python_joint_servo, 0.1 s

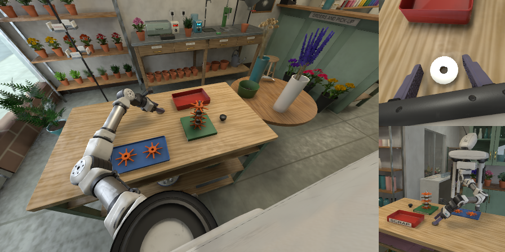R joints -44 71 74 76 80 68 48, 894 -72 33, 22 -67 -71, -95 -32 0, 70. Torso joints 631. Base. Camera 244 -28 560, 62 -24 -75, -36 -93 0
arm.servo_j([-0.762, 1.246, 1.300, 1.322, 1.402, 1.182, 0.831])
arm.gripper.move(0.070)
torso.move(0.631)
base.move(0.000, 0.000, 0.000)

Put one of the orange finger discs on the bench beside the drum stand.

arm.servo_j([-0.756, 1.289, 1.247, 1.348, 1.396, 1.233, 0.774])
torso.move(0.632)
